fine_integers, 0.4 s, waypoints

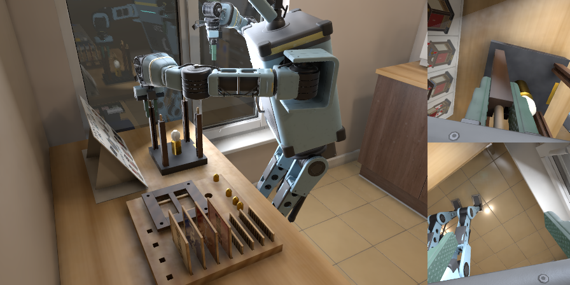R 259 -399 346, 0 0 -100, 0 -100 0, 110. L 552 -48 200, 0 0 -100, -94 -34 0, 21. Base. Camera 404 1211 757, -8 -87 -49, -100 10 -1
25857,-39927,34597,-31405,12,18,11000,55152,-4750,19999,-25664,18031,-5,2145,0,0,0

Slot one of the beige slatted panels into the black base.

25846,-39934,34624,-31405,13,16,11000,55159,-4756,20144,-25669,18033,-1,4725,-21,10,-2
